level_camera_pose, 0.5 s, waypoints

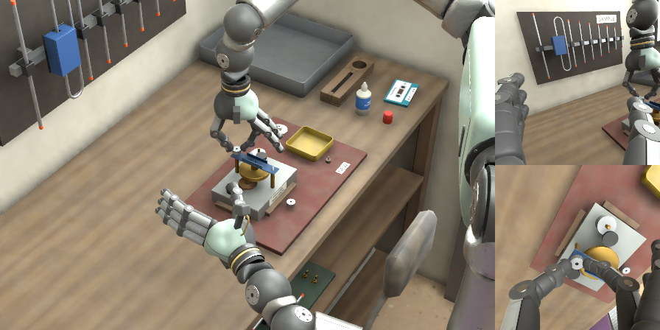R -37 1128 1373, 0 100 0, 100 0 5, 13, tips 0 -16 145, 23 93 137, 0 14 146, -23 92 137. L -98 1025 1099, -51 -14 85, 81 24 53, 126, tips 0 76 145, 23 -74 147, 0 -74 147, -23 -74 147. Base. Camera 1249, -1 65 76, 100 1 0
R491782593500600500600500505013t500500500i500500500m500500500r500500500 L476756525449486585581524553126t500500500i500500500m500500500r500500500 B500500500

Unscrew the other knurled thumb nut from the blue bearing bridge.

R491782593500600499600500505021t500496500i500502499m500503500r500503498
